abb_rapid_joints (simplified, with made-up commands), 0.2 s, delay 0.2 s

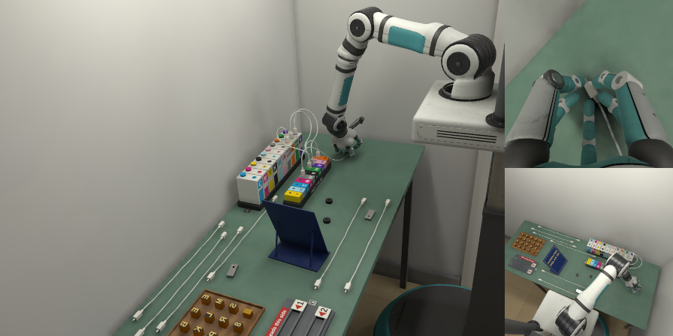R joints 18 73 91 95 -38 154, 523 -316 827, -4 -64 -77, 5 77 -64, 28, tips 0 -22 146, 21 -7 146, 13 18 146, -13 18 146, -21 -7 146. Torso joints 866. Base. Camera -80 1467 1775, 46 -75 -48, -87 -48 -10
MoveAbsJ [18.3,72.8,91.2,95.5,-38.5,154.3], v10, fine, tool0;
g_MoveTo 28.1;
Set_thumb [0.0,-22.3,146.4];
Set_index [20.6,-7.0,146.3];
Set_middle [13.0,17.5,146.3];
Set_ring [-12.8,17.8,146.2];
Set_little [-21.2,-6.9,146.3];
Set_torso [865.7];
Set_base [0.0,0.0,0.0];

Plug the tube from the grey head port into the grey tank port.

MoveAbsJ [18.4,76.7,87.8,94.5,-38.3,155.2], v80, fine, tool0;
g_MoveTo 29.2;
Set_index [20.3,-6.6,146.4];
Set_middle [13.5,19.2,147.0];
Set_ring [-13.0,19.6,147.6];
Set_little [-20.7,-6.9,146.7];
Set_base [-0.1,0.0,0.0];
